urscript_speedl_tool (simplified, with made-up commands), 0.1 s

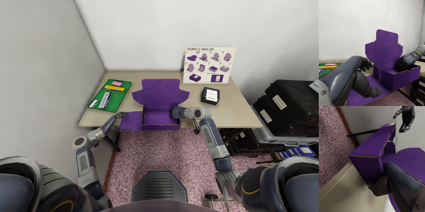R 131 629 421, 13 76 63, -99 15 2, 4, tips 16 42 122, 20 61 123, 4 60 124, -12 60 120, -27 64 109. L -197 574 318, 79 54 28, -8 55 -83, 69, tips 15 -5 124, 21 -89 125, 4 -89 125, -12 -90 121, -27 -88 109. Base. Head 0 52. Camera 1460, 0 79 62, 100 0 0

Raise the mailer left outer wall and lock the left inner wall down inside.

right: speedl(in_tool([0.000, 0.000, 0.000, 0.00, 0.00, 0.00]), a=5)
right: rq_move(255)
right: set_thumb([0.000, 0.000, 0.000])
right: set_index([0.000, 0.000, 0.000])
right: set_middle([0.000, 0.000, 0.000])
right: set_ring([0.000, 0.000, 0.000])
right: set_little([0.000, 0.000, 0.000])
left: speedl(in_tool([-0.034, 0.060, -0.039, 0.12, -0.63, 0.28]), a=5)
left: rq_move(69)
left: set_thumb([0.000, 0.000, 0.000])
left: set_index([0.000, 0.000, 0.000])
left: set_middle([0.000, 0.000, 0.000])
left: set_ring([0.000, 0.000, 0.000])
left: set_little([0.000, 0.000, 0.000])
set_base([0.000, 0.000, 0.00])
set_head([0.00, 0.00])
